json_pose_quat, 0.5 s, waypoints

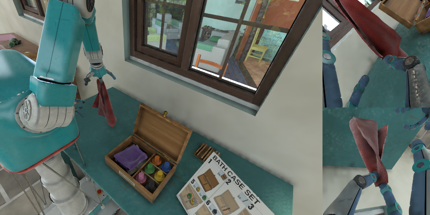R 377 -1 359, 26 31 -91, 40 82 40, 0, tips 0 -3 125, 76 0 122, 0 9 125, -75 0 122. L 298 124 171, 71 -71 -1, -71 -71 -1, 40, tips 0 27 123, 94 0 111, 0 -27 123, -94 0 111. Base. Camera -80 -699 811, 67 42 -61, 59 -80 10
{"right": {"position": [0.377, -0.001, 0.359], "rotation": [0.093, 0.231, 0.951, 0.186], "gripper": 0.000, "thumb": [0.000, -0.003, 0.125], "index": [0.076, 0.000, 0.122], "middle": [0.000, 0.009, 0.125], "ring": [-0.075, 0.000, 0.122]}, "left": {"position": [0.298, 0.124, 0.171], "rotation": [0.266, 0.654, -0.275, 0.652], "gripper": 0.040, "thumb": [0.000, 0.027, 0.123], "index": [0.094, 0.000, 0.111], "middle": [0.000, -0.027, 0.123], "ring": [-0.094, 0.000, 0.111]}, "base": [0.000, 0.000, 0.000]}

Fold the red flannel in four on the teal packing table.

{"right": {"position": [0.377, -0.001, 0.360], "thumb": [0.000, 0.023, 0.105], "middle": [0.000, -0.026, 0.096]}, "left": {"position": [0.306, 0.115, 0.170], "index": [0.097, 0.000, 0.107], "middle": [0.000, -0.026, 0.123], "ring": [-0.097, 0.000, 0.107]}}
